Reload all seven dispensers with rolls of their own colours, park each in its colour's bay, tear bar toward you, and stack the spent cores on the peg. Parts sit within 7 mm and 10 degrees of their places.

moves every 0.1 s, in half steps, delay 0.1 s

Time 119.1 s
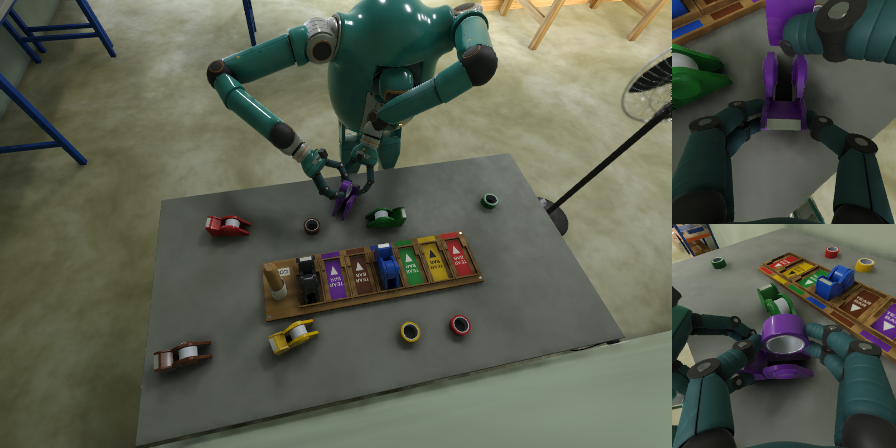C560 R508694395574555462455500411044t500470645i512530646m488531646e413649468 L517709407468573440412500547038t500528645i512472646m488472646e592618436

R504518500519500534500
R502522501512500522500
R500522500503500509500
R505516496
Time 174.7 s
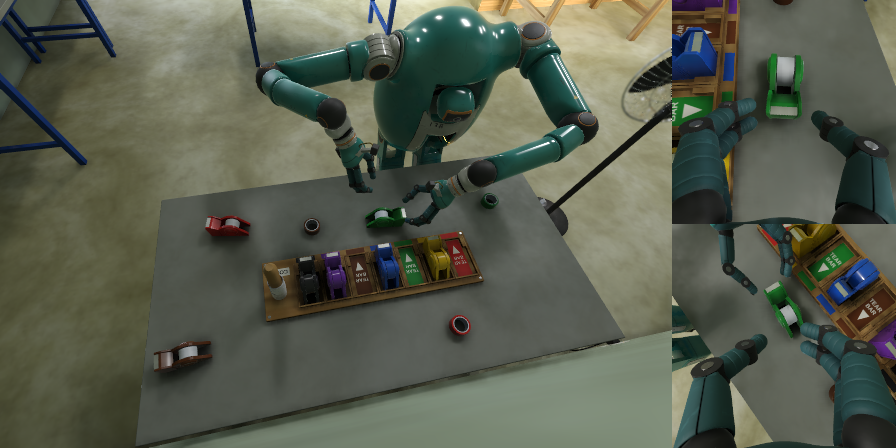C560 R526679388547586479460500408037t500473645i512526646m488526647e454646458 L559706381432573496494499600060t500539645i512462647m488462646e666649412

L475530498498500499500t500488500i500512500m500512500
L485516497t500488500i500512500m500512500
L496506500t500494498i500505499m500504499
Lt500485495i500510497m500510497
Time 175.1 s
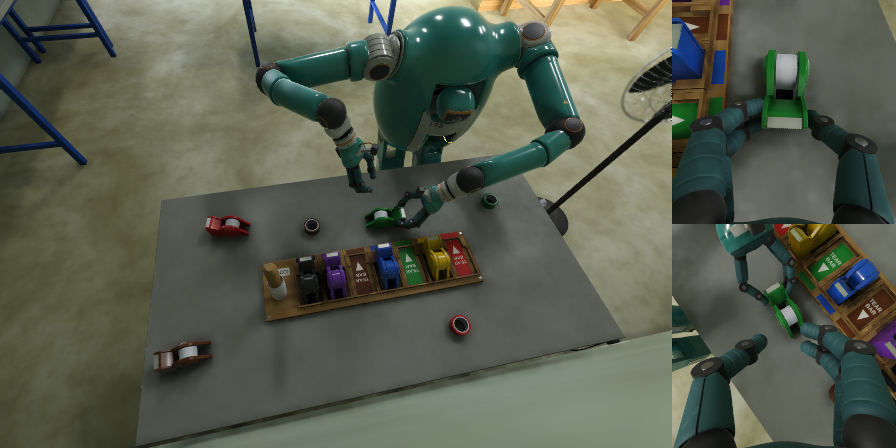C560 R526679389547586479460500408037t500473645i512526646m488526647e454646458 L556709380432573495494500600040t500529646i512472647m488472647e662651412

Lt500476491i500517495m500516495
Lt500476491i500518494m500518494
R508496498t500493500i500508500m500507499 L503494499t500475491i500520494m500520494
R525490495503502502500t500491500i500509500m500509499 L503474499
R538486493505502503500 L508460498
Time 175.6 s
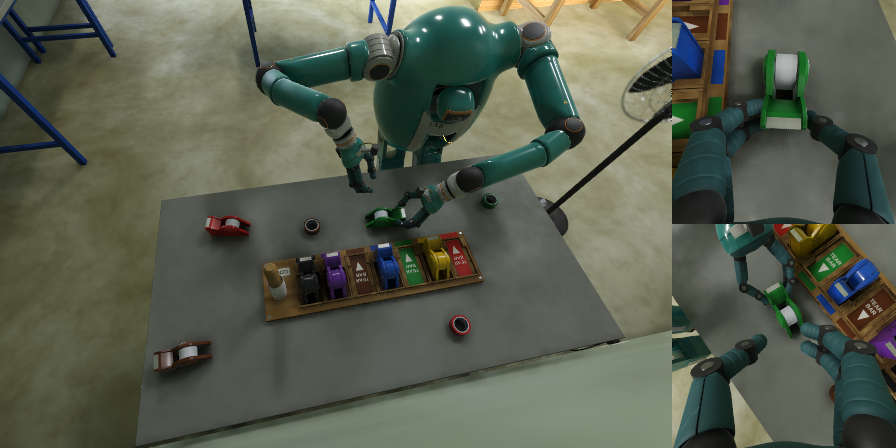C560 R527678388547586479460500408039t500471645i512527646m488527647e454645457 L556709381432573496494500600038t500528645i512472646m488472646e663651412

R540488493505502503500m500504500 L518464498500498500500e520470499
R540490493504502505500e513426465 L527474499500496500500e526474500
R538490493504504505500 L527480499500496500500e528480501
R535490494505504503500e516450465 L529480500500496500500
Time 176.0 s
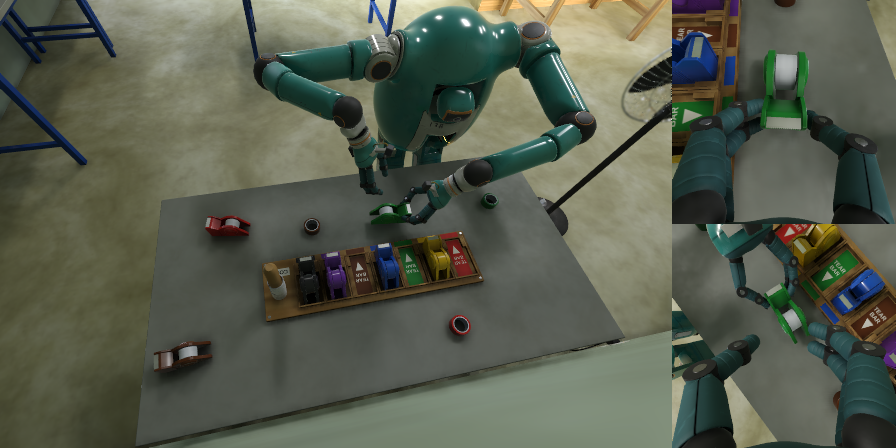C560 R535676387544588482458502409054t500464645i512534646m488535646e456632449 L560702380432573494492500600038t500528645i512472646m488472646e667645412

R533490493503504502500e513494458 L529480500503496499500
R543490489505504503500e519544438 L537482498501496498500
R557492489507504504500e534578410 L554486497500492500500
R568488487506504509500 L570484495500490500500
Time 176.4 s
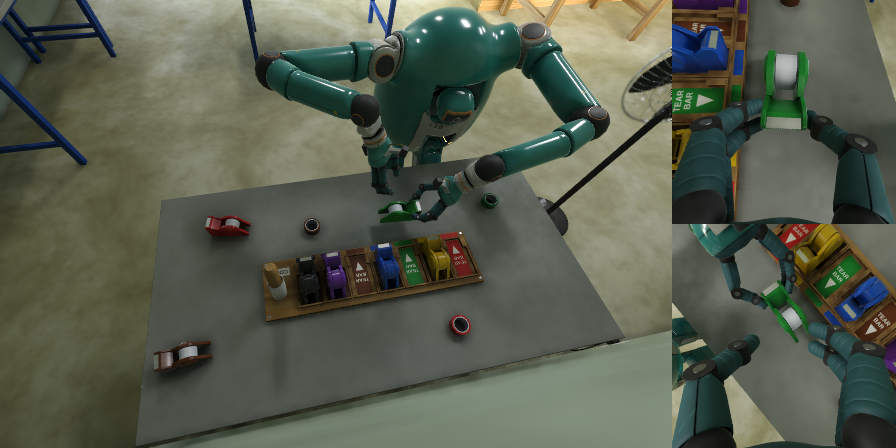C560 R544673385540590484455504411054t500464645i512535646m488535646e462635434 L568697380433574492488500599038t500528645i512472646m488472646e677640414

R578496486508506510500 L580496497503490499500
R596492481508508510500 L599492495500488500500
R611496479510508511500 L616498497501486498500
R621496476511508512500 L625500495501484498500
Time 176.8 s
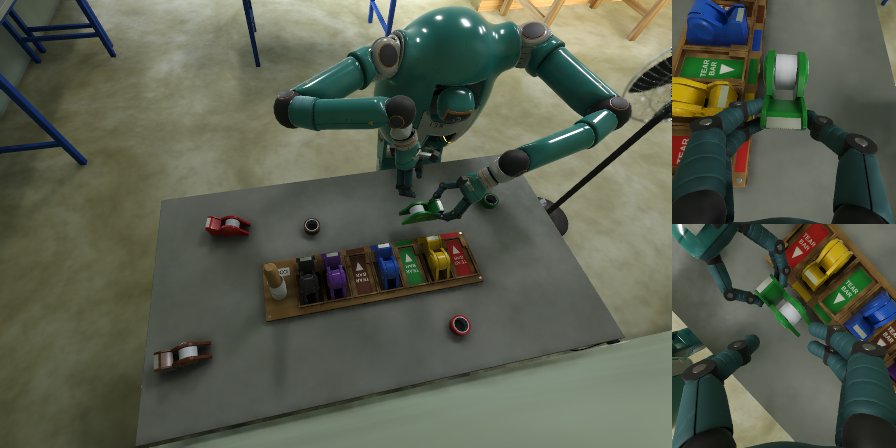C560 R563673382533594488450507414054t500464645i512535646m488535646e482643409 L588696379434574486479500598038t500528645i512472646m488472646e694638422

R621496476510510514500 L625500495500484500500
R620498477510510514500 L625500495500484500500e581486569
R620500480510510514500 L625500495500484500500e573484571
R620502480510510514500 L625500495500484500500
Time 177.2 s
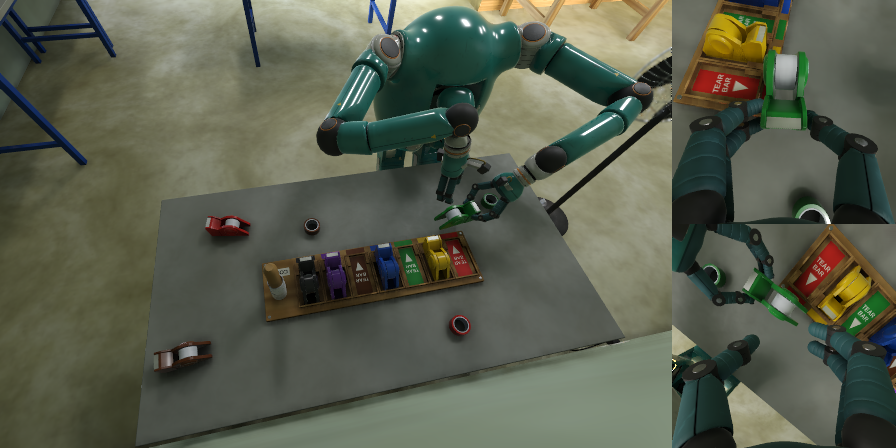C560 R589672376522597494443508418054t500464645i512535646m488535646e512641392 L615696378437574478467500594038t500528645i512472646m488472646e712635437

R618506479510510514500e637474472 L625506495500484500500
R617518478510512514500e633466486 L623516494499482502500
R612532478508512513500e633476501 L613532495499484502500
R607550479507512514500e634494513 L592544498499488502500
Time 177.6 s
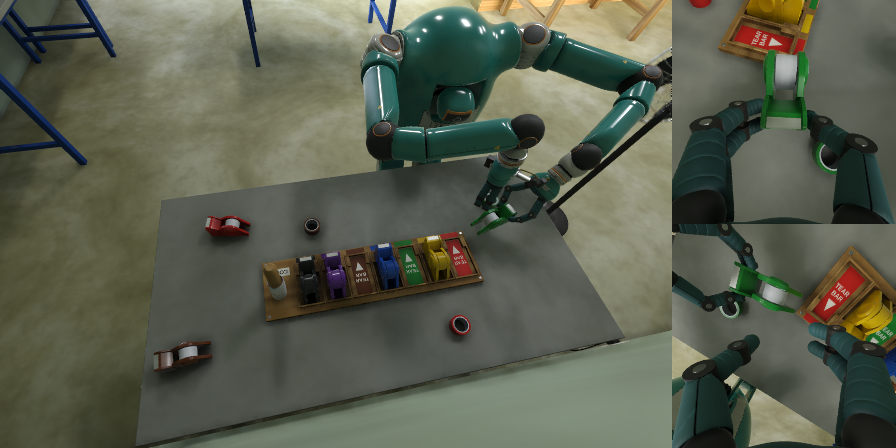C560 R615675372510600501435507424054t500464645i512535646m488535646e543636388 L643698377440574470455500589038t500528645i512472646m488472646e723636452

R599564480507512514500e631504526 L563546498499490502500
R582574484508510513500 L534544498500494500500
R567572484507510512500 L513536499
R550564489505508508500 L501522498
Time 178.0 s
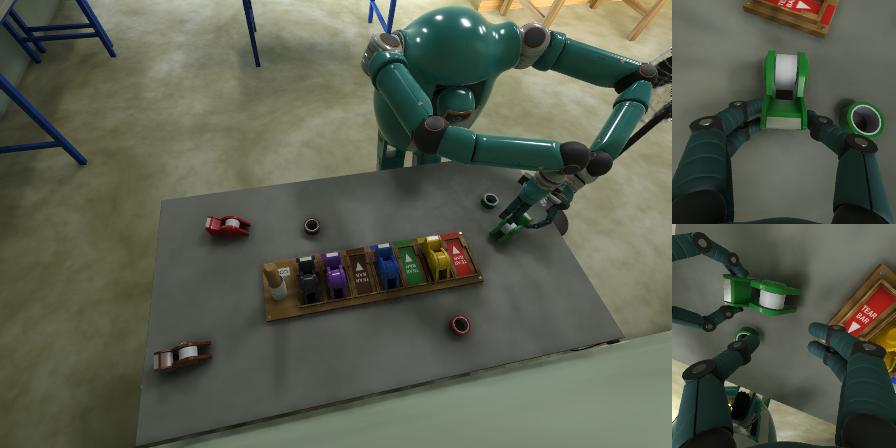C560 R634689368498600507428504430054t500464645i512535646m488535646e571637396 L655708376441573466450500587038t500528645i512472646m488472646e725640456

R533548493502504504500
R518528495501502503500
R507512497 L499502502
hold
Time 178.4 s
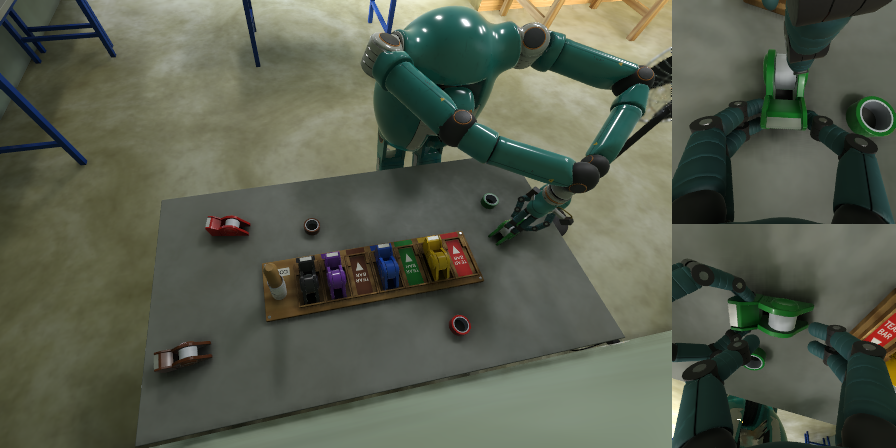C560 R640697367494599509426502433054t500464645i512535646m488535646e581639402 L655709376441573466450500587038t500528645i512472646m488472646e725641456

hold
R501522491
R503544488
R503554492
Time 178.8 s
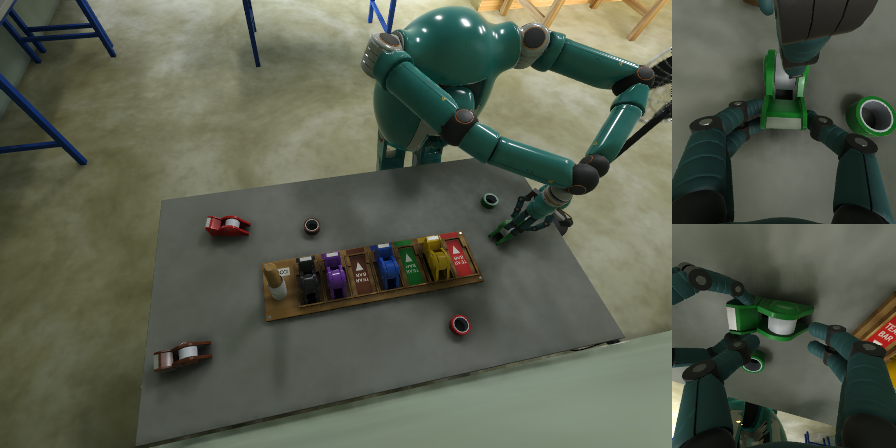C560 R640699366494599509426502433054t500464645i512535646m488535646e582639403 L655709376441573466450500587038t500528645i512472646m488472646e725641456

R500548496 L500502500
R491530492
R484516487t500504500i500496500m500496500
R478510486i500495500m500495500
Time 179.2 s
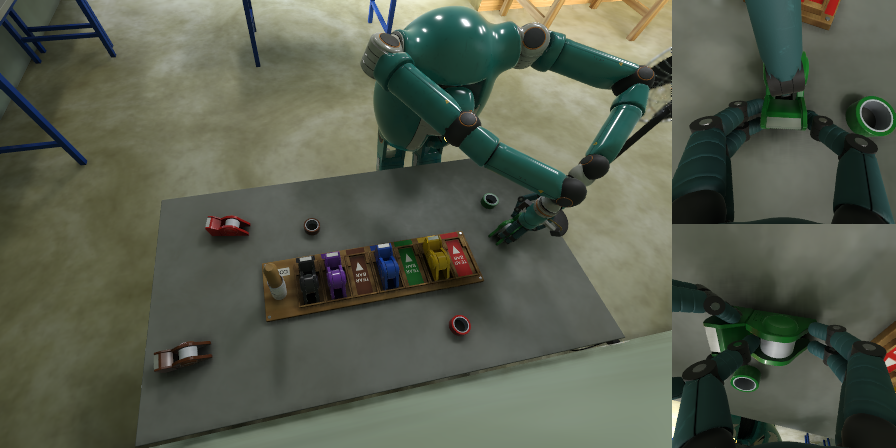C560 R640709365494599509426502433054t500464645i512535646m488535646e585644406 L655709376441573466450500587038t500528645i512472646m488472646e725641456

R477514488t500500501
R475518484i500495500m500495500
R475520484t500501500i500495500m500495500
R479516489t500503499i500499500m500499500
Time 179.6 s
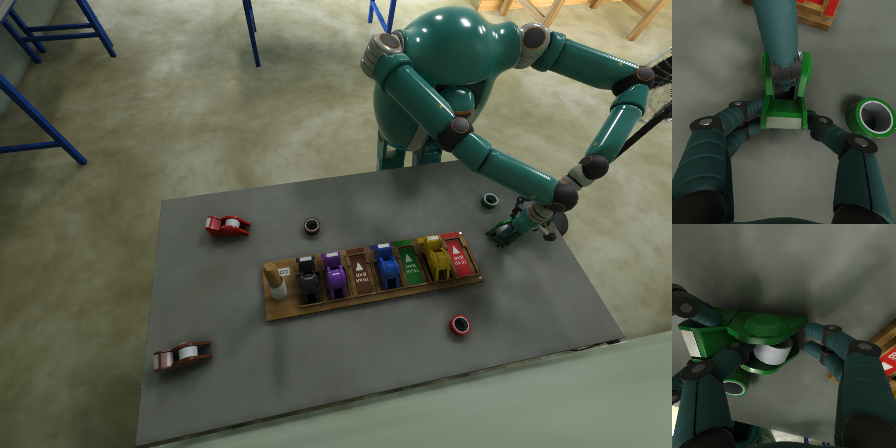C560 R635712362495599509426502433051t500461646i512529646m488529646e580647403 L654709376441573466450500587038t500528645i512472646m488472646e725641456

R482510491t500511498i500494499m500494499
Rt500520496i500488497m500488497
R498498496t500526492i500481494m500481494
R495486497t500519495i500485496m500484496
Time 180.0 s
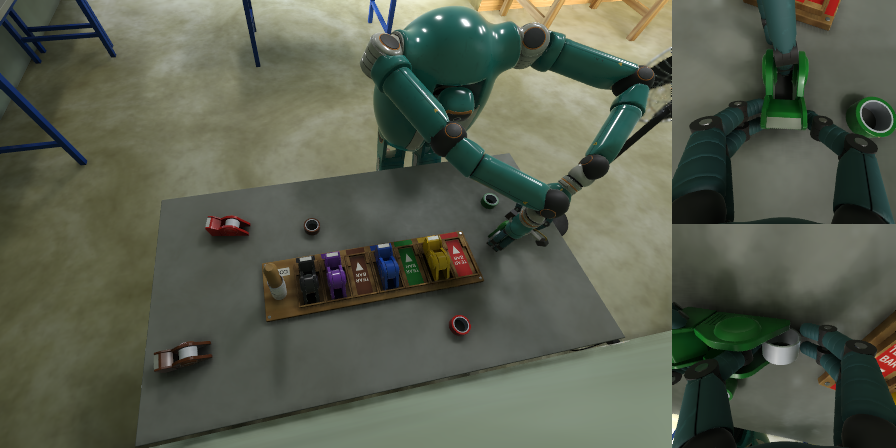C560 R632714360494599509426502433038t500469644i512523645m488524646e577648401 L654709376441573466450500587038t500528645i512472646m488472646e725641456

R490470493t500511498i500494499m500486497
R487450491t500505500i500503502m500488498
R487436491t500498501i500509504m500492499
R490438493t500497501i500510503m500494499e479464484
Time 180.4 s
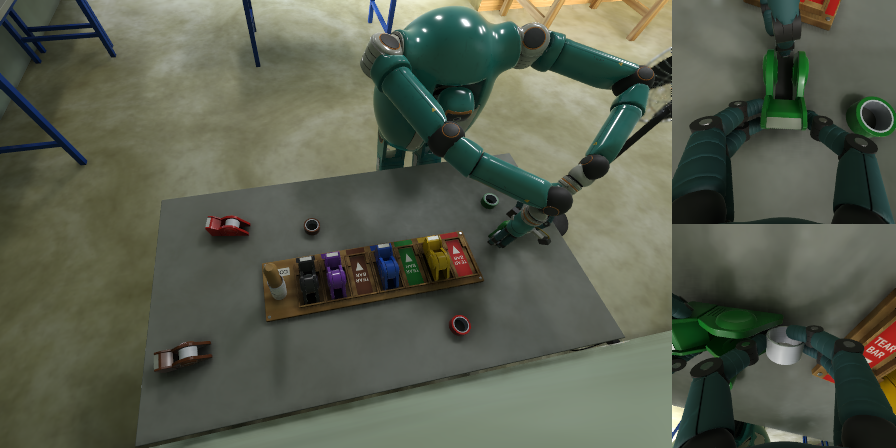C560 R629706359494599509426502433030t500473644i512512643m488526647e573644398 L655709376441573466450500587038t500528645i512472646m488472646e725641456

R492452497i500507502e486470489
R496474500500500500500e493484496
R498490499t500503500i500500501m500494499
hold
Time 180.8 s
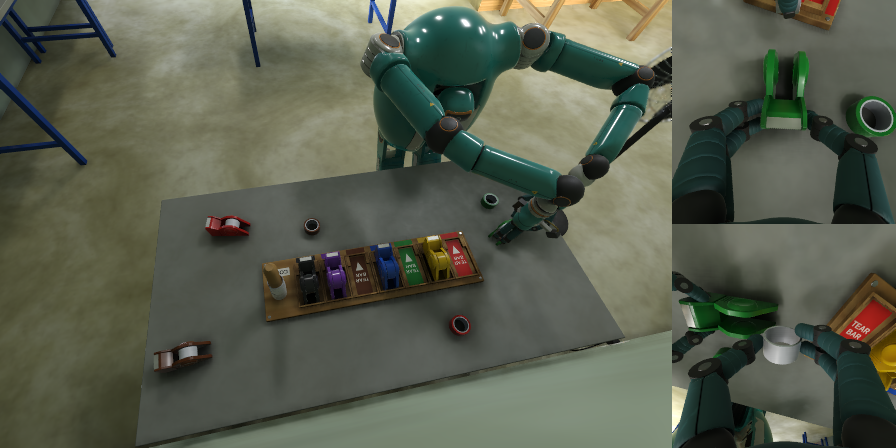C560 R628697358495599509426502433037t500469645i512520646m488524647e571639396 L655709376441573466450500587038t500528645i512472646m488472646e725641456

hold
Rm500496499
Rt500502499i500501500m500497499
R491496496498500499500
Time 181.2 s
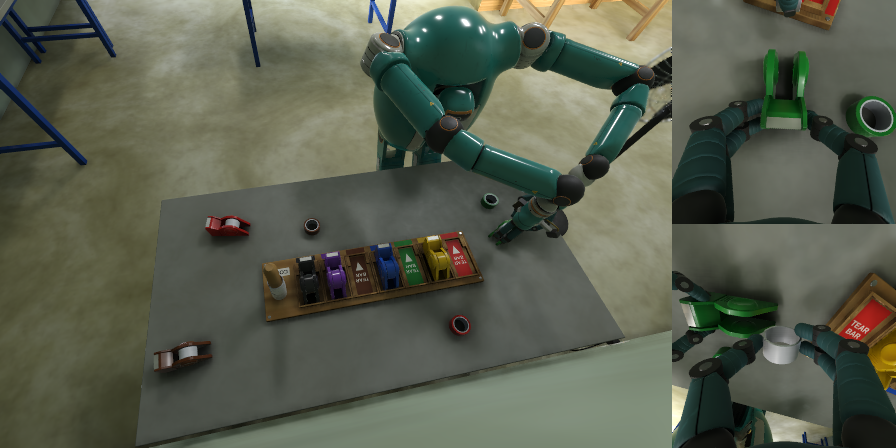C560 R628698358495599509426502433036t500469646i512520646m488524647e571639397 L655709376441573466450500587038t500528645i512472646m488472646e725641456

R469492492493500496500
R442486486488500492500t500501500i500501500m500497500
R419480481485500490500t500502500
R406476480482500488500m500497499
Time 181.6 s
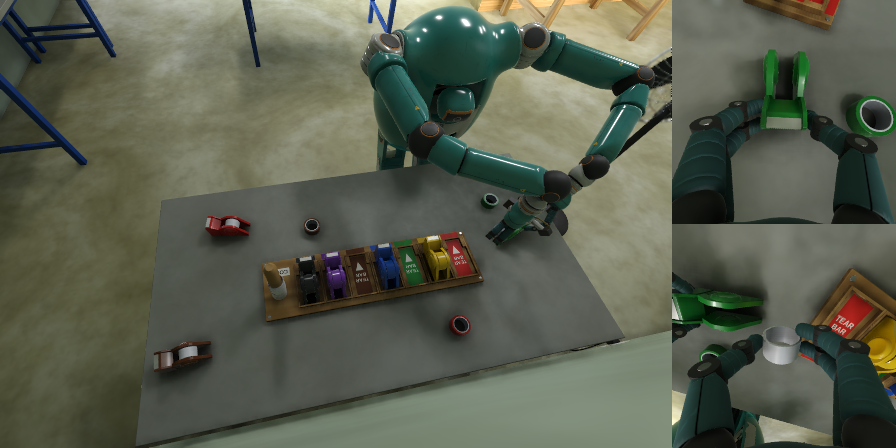C560 R619695356498600502426500432037t500468645i512521646m488524647e559640392 L655709376441573466450500587038t500528645i512472646m488472646e725641456

R393474478478500486500
R384472477477500485500e344498501
R380470475476500482500e348492518
R379470474476500482500
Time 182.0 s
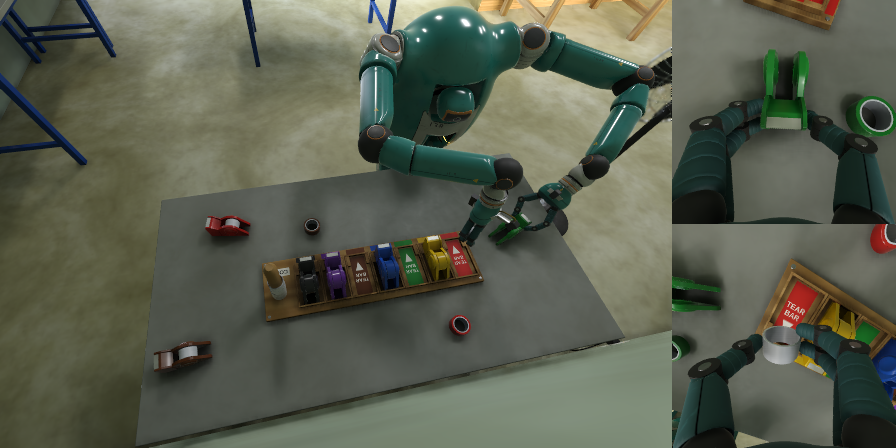C560 R592689350512598483426497433037t500468646i512521646m488524647e518641390 L655709376441573466450500587038t500528645i512472646m488472646e725641456

R379470474475500484500
R378474475477500485500
R377472473477500485500
R380472472475500484500e388480577 Lt500476492
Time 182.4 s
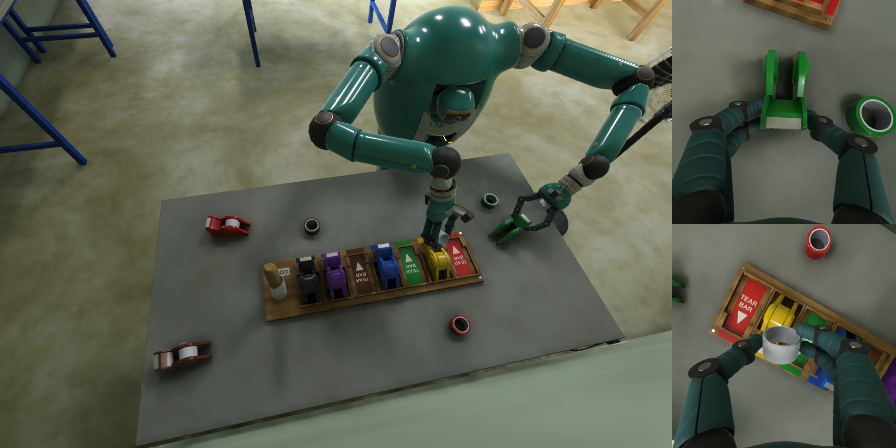C560 R569683344522592467425494434037t500468646i512521646m488524647e496640399 L655709376441573466450500587038t500528645i512472646m488472646e725641456

R379472474475500484500e397474586
R379470474475500484500e411472590
R382472473475500484500e424468591
R380472472475500484500
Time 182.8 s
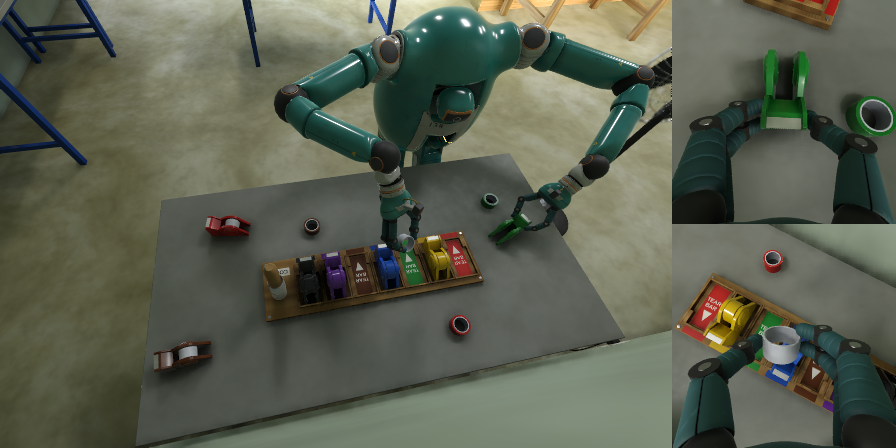C560 R540676337534579449425491435037t500468646i512521646m488524647e469633422 L655709376441573466450500587038t500528645i512472646m488472646e725641456

R379472474475500484500
R380470472475500484500
R380472472475500484500
R380472472475500484500
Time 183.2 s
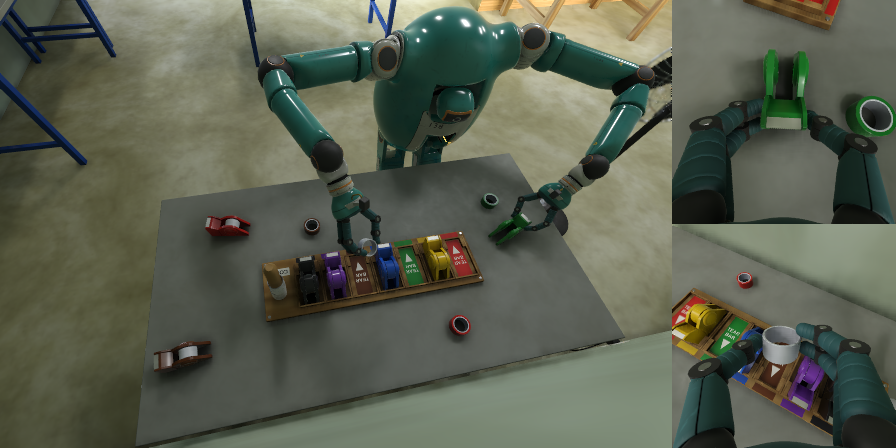C560 R514669331543563436423488437037t500468646i512521646m488524647e461626438 L655709376441573466450500587038t500528645i512472646m488472646e725641456

R378472471472502484500
R378472471472502484500
R381472470475500484500e490568508
R382474473473498483500e497604493
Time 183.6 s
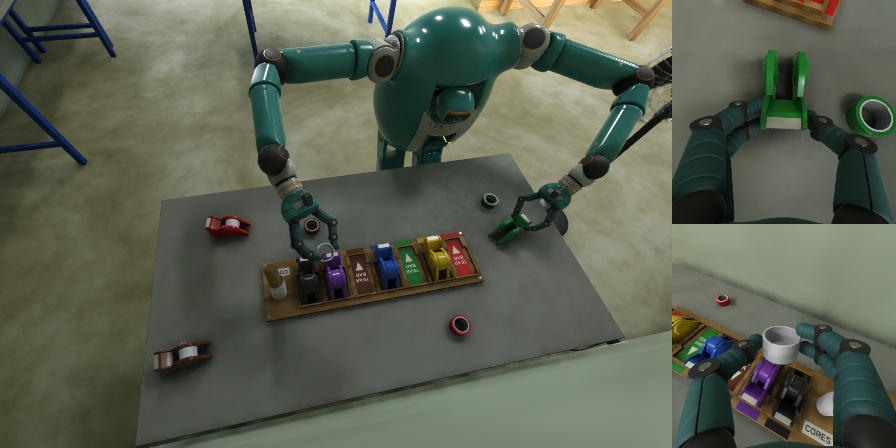C560 R487662325549544425421486440037t500468646i512521646m488524647e458632443 L655709376441573466450500587038t500528645i512472646m488472646e725641456

R382476476474500485500e511608476
R388482478478502486500
R418484480482502488500
R449490486488500492500
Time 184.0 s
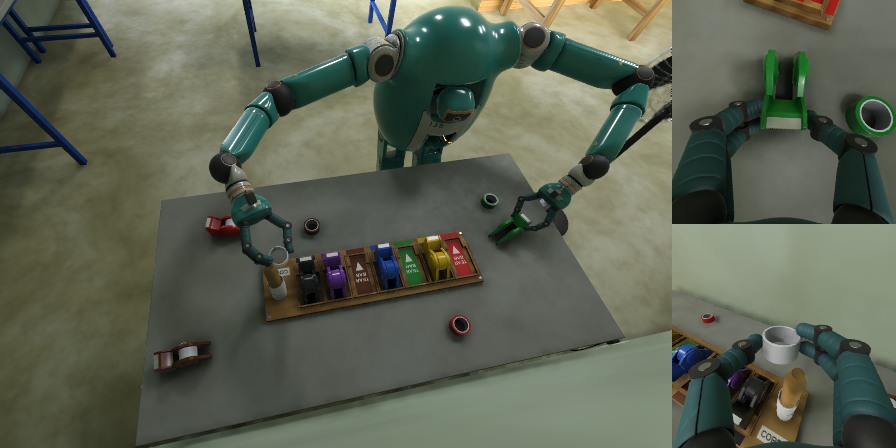C560 R466657320553527420420485442037t500468646i512521646m488524647e460648438 L655709376441573466450500587038t500528645i512472646m488472646e725641456

R475494491
R493498496
hold
hold
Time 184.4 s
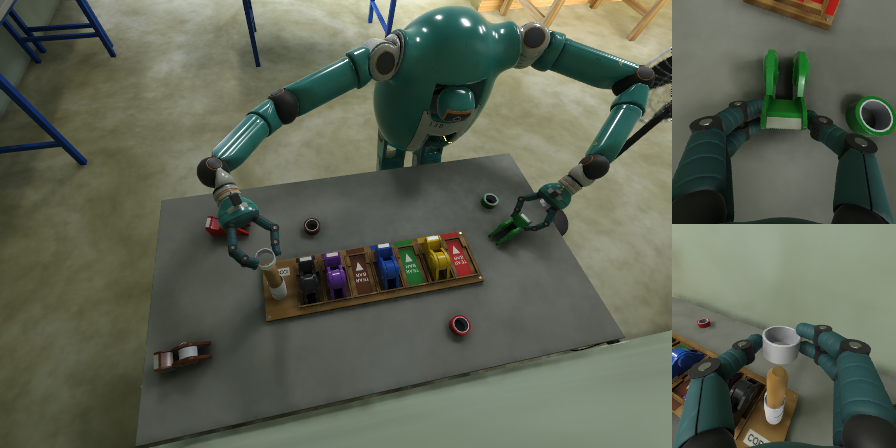C560 R461656319554523419420485442037t500468646i512521646m488524647e464649432 L655709376441573466450500587038t500528645i512472646m488472646e725641456

R500518500498502499500
R500540500
R500554500501500498500
R498552499
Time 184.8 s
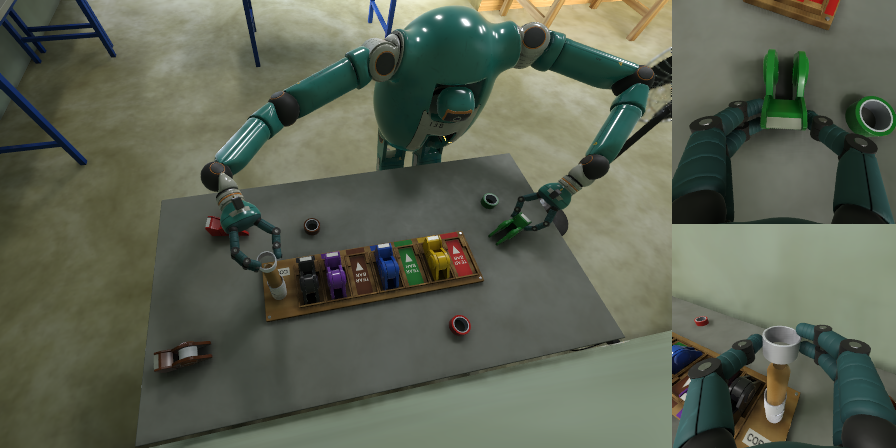C560 R461662319553522418419485443037t500468646i512521646m488524647e464652433 L655709376441573466450500587038t500528645i512472646m488472646e725641456

R501550498
R501546498
R500544500502500501500
R500546500505500503500
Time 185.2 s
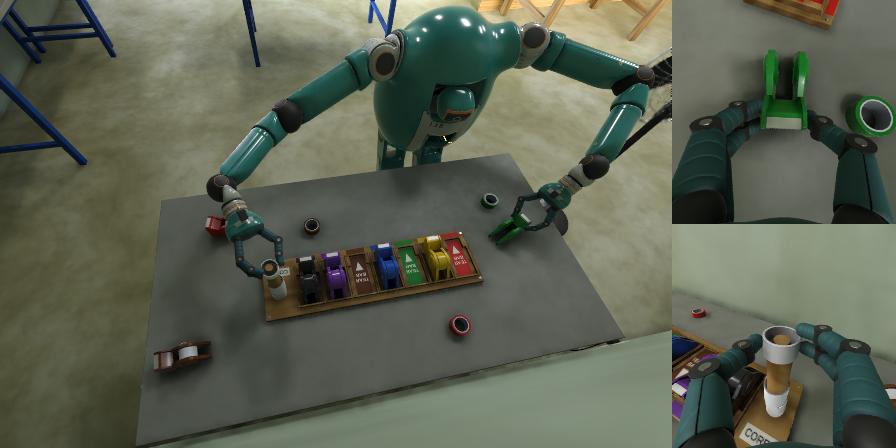C560 R461674319554523419419485443037t500468646i512521646m488524647e466659432 L655709376441573466450500587038t500528645i512472646m488472646e725641456

R501556498515500510500
R502566497523500515500m500498500
R502560497522500514500t500501500m500499500
R502546497513500509500t500499500m500501500
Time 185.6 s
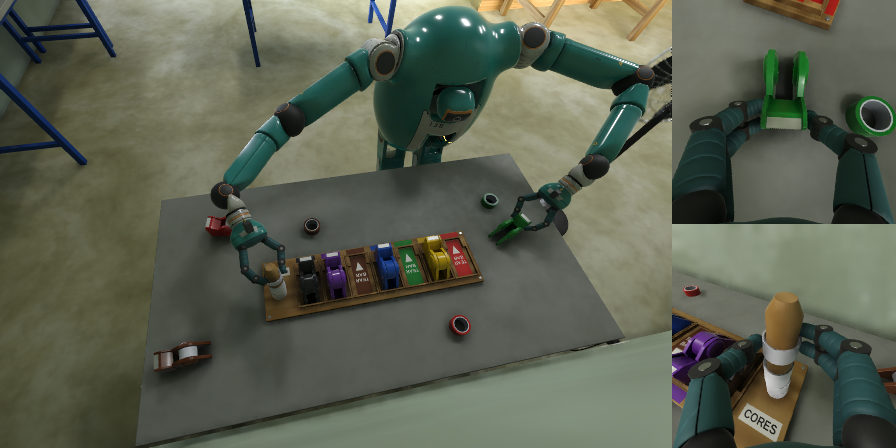C560 R461687319551538423421486441038t500468646i512522647m488524647e468659429 L655709376441573466450500587038t500528645i512472646m488472646e725641456

R501524498t500498500i500502500m500502500
R500508500t500496500i500503500m500504500
Rt500495500i500505500m500505500
Rt500494500i500513500m500509500
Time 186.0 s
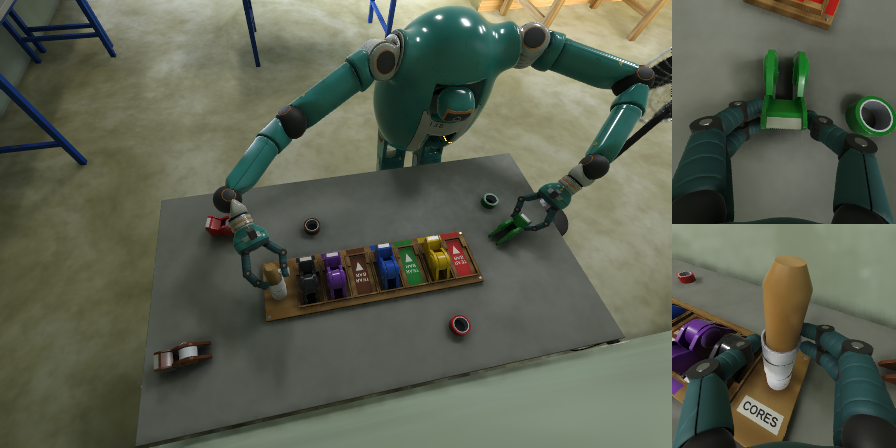C560 R461690319551540424421486440044t500465646i512525647m488528647e469659428 L655709376441573466450500587038t500528645i512472646m488472646e725641456

Rt500496500i500511500
Rt500501500
R499498502i500503500
R490494515e482490520
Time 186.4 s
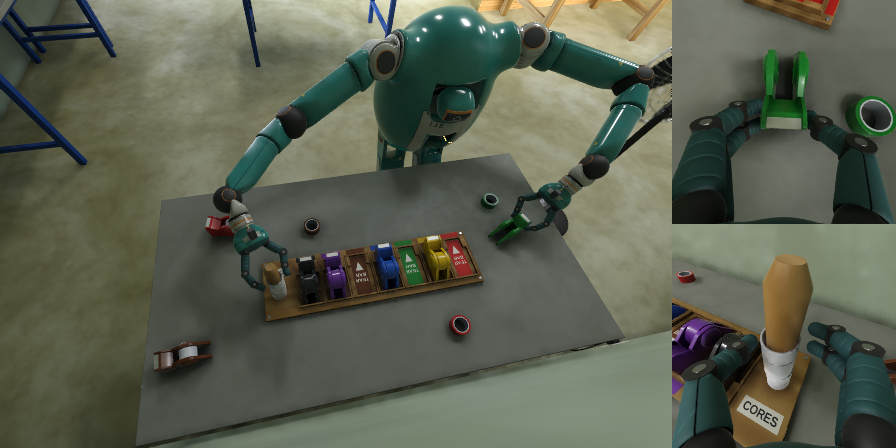C560 R461690319551540424421486440055t500463646i512535647m488534647e469659428 L655709376441573466450500587038t500528645i512472646m488472646e725641456

R479488532e473488537
R478486552498496506500
R486482565495490511500t500496500i500504500m500504500
R519490574491478525500t500493500i500507500m500507500
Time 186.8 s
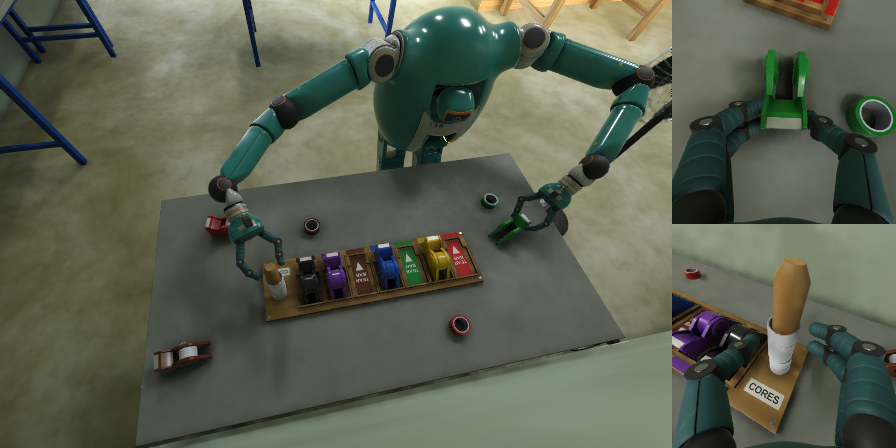C560 R457687329551541425424482438055t500463646i512536647m488535647e462657440 L655709376441573466450500587038t500528645i512472646m488472646e725641456

R553496577484466535500m500507500
R569498581481458540500
R574500584478454541500e478482571
R576500585474452540500e483484567
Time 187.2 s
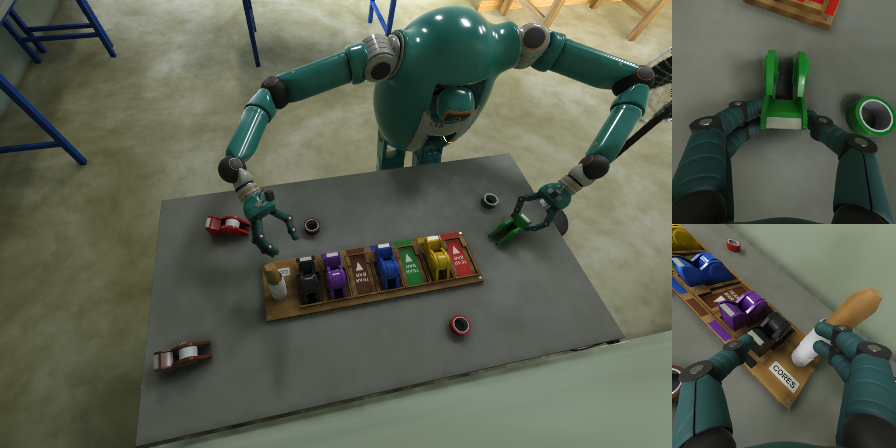C560 R471686347559548435453454424067t500457646i512542647m488542647e455653457 L655709376441573466450500587038t500528645i512472646m488472646e725641456

R576502585473450537500
R575502582473450535500
R579502577469448533500
R582502572468448531500e500514540
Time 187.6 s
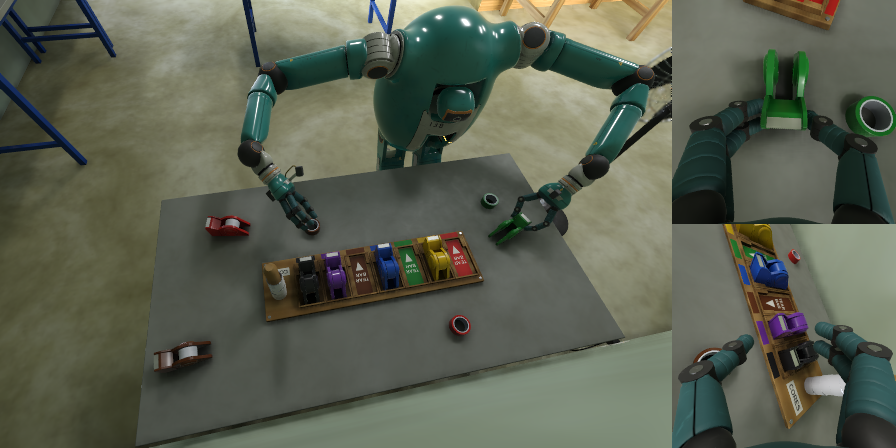C560 R488687366568552448498431428068t500457646i512542647m488542647e453653470 L655709376441573466450500587038t500528645i512472646m488472646e725641456

R582500568467448529500e501512532
R584500562465448528500e502512523
R588500555464448527500
R592502550462448525500
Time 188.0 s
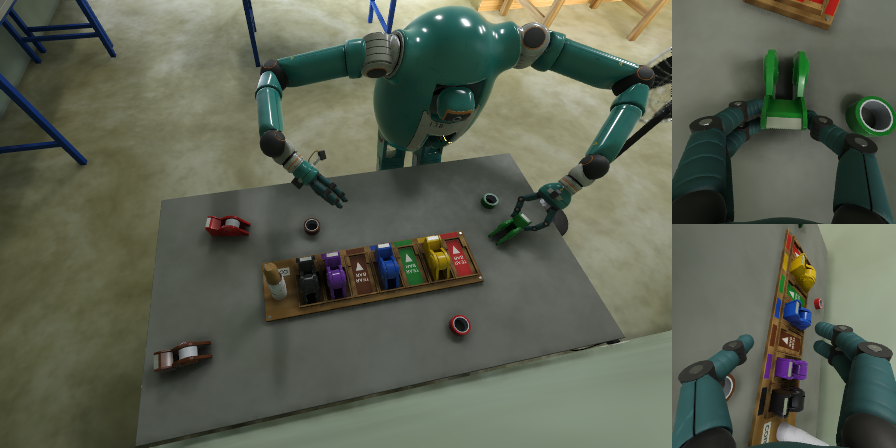C560 R505687378573555460534420451068t500457646i512542647m488542647e453655475 L655710376441573466450500587038t500528645i512472646m488472646e725641456

R593500544460448522500
R596500539458448520500e504514483
R598500533458448520500e502508471
R599500528456448519500e504506457
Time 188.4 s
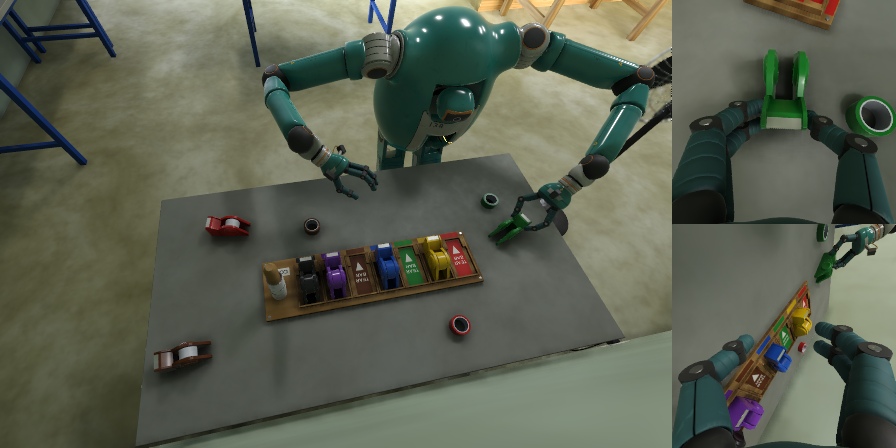C560 R526687388577558473559419496068t500457646i512542647m488542647e454659475 L655710376441573466450500587038t500528645i512472646m488472646e725641456

R602498523456448517500
R605500518456448517500
R606500516456446517500
R609502516457446515500
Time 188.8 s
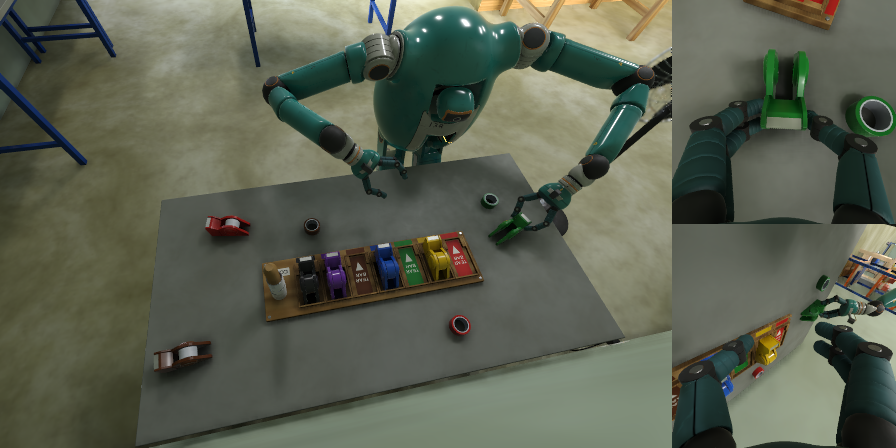C560 R548687393578561484560435546068t500457646i512542647m488542647e456660463 L655709376441573466450500587038t500528645i512472646m488472646e725641456

R611504512460446514500
R612506511461444515500
R613508509461442515500
R614510507462442514500
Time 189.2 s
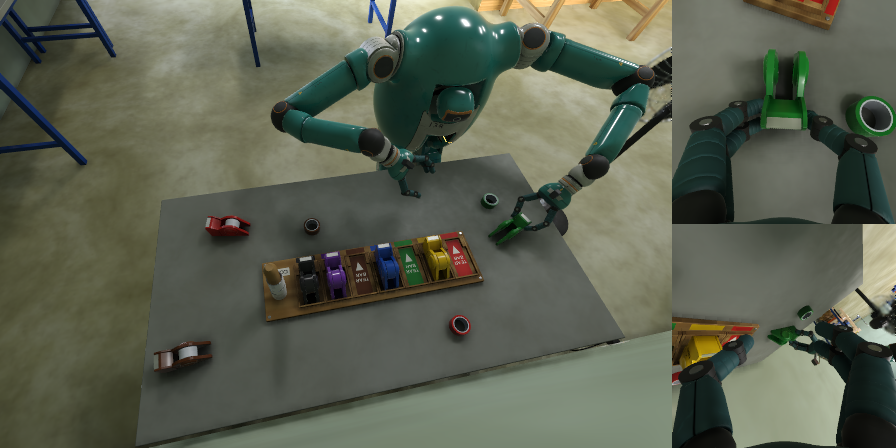C560 R575689397574567499533465587068t500457646i512542647m488542647e469666432 L655709376441573466450500587038t500528645i512472646m488472646e725641456

R618512505465440513500
R619514504470440514500
R620516502471438515500
R620518499475436513500
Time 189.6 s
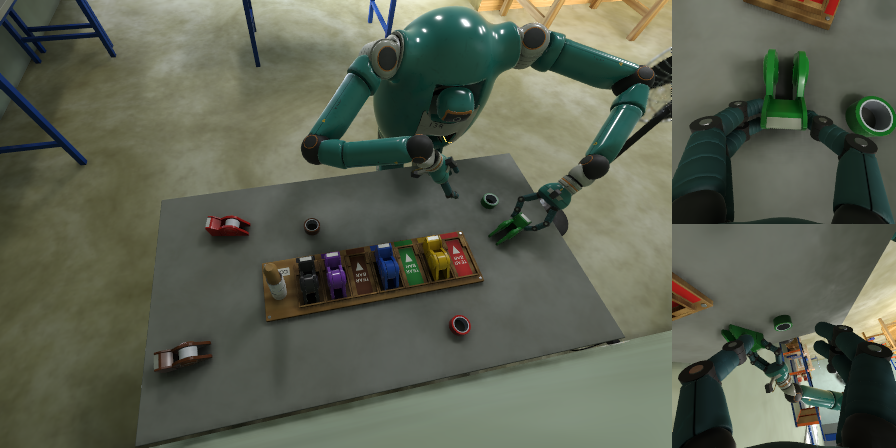C560 R601692398563576514491489599068t500457646i512542647m488542647e496671407 L655709376441573466450500587038t500528645i512472646m488472646e725641456

R620520499478436512500
R616520497482436510500
R610520495486440507500
R586516496491454506500
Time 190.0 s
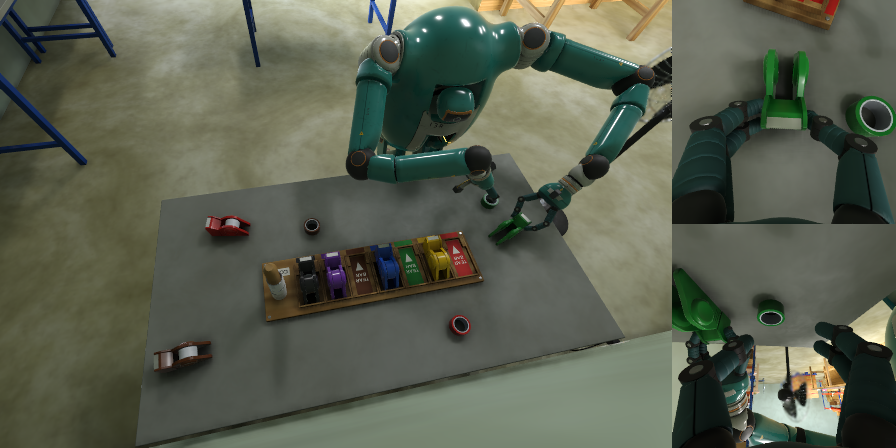C560 R626697398546583530446499584068t500457646i512542647m488542647e529667395 L655709376441573466450500587038t500528645i512472646m488472646e725641456

R556512498495470504500
R527506499497484501500
hold
hold
